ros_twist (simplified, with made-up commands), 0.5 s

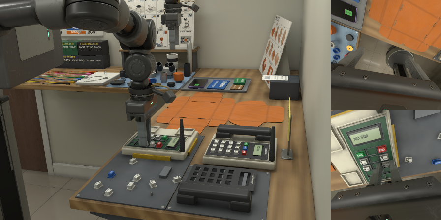R 474 -125 844, 0 0 -100, -15 -99 0, 20. L 494 396 1029, 0 0 -100, 0 -100 0, 110. Base. Camera 691 -1047 1240, -16 94 -31, 99 15 -5

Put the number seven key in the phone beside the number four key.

right_twist: {linear: {x: 0.026, y: -0.039, z: 0.033}, angular: {x: 0.00, y: 0.00, z: -0.22}}
right_gripper: {position: 0.020}
left_twist: {linear: {x: 0.000, y: 0.000, z: 0.000}, angular: {x: 0.00, y: 0.00, z: 0.00}}
left_gripper: {position: 0.110}
cmd_vel: {linear: {x: 0.000, y: 0.000}, angular: {z: 0.000}}
